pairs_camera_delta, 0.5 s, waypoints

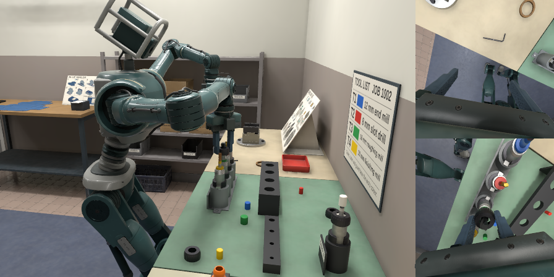R 52 36 1122, 0 96 27, 87 -13 47, 41. L 17 -136 1512, 0 96 27, 3 27 -96, 110. Base. Camera 512, 0 -96 -27

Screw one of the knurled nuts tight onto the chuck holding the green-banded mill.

R: position x=+0 y=+31 z=+9 rotation rx=+0.0 ry=+0.0 rz=+0.0 grip=-10 | base forward=+0 left=+0 turn_left=+0.0
